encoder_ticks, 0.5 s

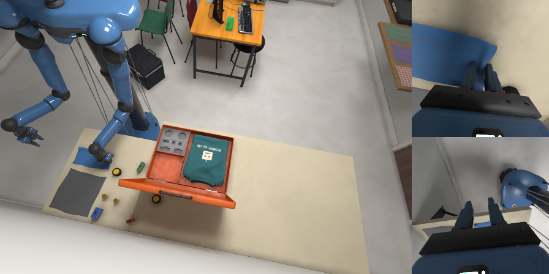R joints 17 7 104 0 -110 -107, 454 -328 139, 0 0 -100, -100 -1 0, 35. L joints -17 7 80 3 -87 17, 459 88 13, 0 -5 -100, 0 100 -5, 23. Torso joints 779. Base. Camera 793 766 1377, -43 -3 -90, -18 98 5
2239,2125,3227,2048,794,829,35,1853,2128,2964,2078,1061,2239,23,779,0,0,2048

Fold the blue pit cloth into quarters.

2239,2126,3226,2048,794,829,35,1847,2133,2951,2078,1065,2247,13,778,0,0,2048
